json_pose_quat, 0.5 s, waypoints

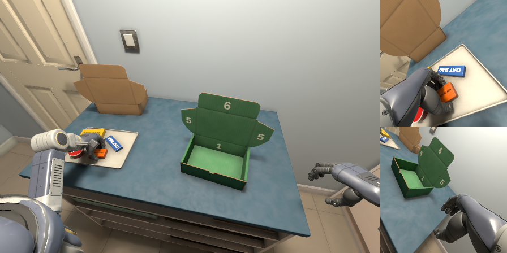R 380 -296 1027, 18 10 -98, 87 45 21, 49, tips 15 15 124, 21 79 125, 4 79 126, -12 79 122, -28 81 109. L 445 495 880, 0 0 -100, -98 -17 0, 41, tips 15 -16 125, 21 -72 126, 4 -71 126, -12 -70 122, -28 -68 109. Base. Head 12 45. Camera 112 17 1465, 69 15 -71, 21 -98 0
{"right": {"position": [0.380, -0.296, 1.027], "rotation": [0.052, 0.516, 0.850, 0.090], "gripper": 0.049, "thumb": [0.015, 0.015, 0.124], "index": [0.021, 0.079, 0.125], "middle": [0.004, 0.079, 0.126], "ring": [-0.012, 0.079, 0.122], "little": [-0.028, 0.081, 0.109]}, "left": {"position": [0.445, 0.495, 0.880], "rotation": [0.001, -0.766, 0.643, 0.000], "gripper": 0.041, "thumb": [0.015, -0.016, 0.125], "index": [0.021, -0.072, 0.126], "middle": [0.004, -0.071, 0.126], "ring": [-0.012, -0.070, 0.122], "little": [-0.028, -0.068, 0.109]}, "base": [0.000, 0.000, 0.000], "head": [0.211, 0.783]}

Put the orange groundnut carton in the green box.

{"right": {"middle": [0.004, 0.079, 0.125], "ring": [-0.012, 0.080, 0.122]}, "left": {"position": [0.445, 0.495, 0.910], "gripper": 0.024, "thumb": [0.015, -0.030, 0.123], "index": [0.021, -0.065, 0.124], "middle": [0.004, -0.068, 0.124], "ring": [-0.012, -0.068, 0.121]}}
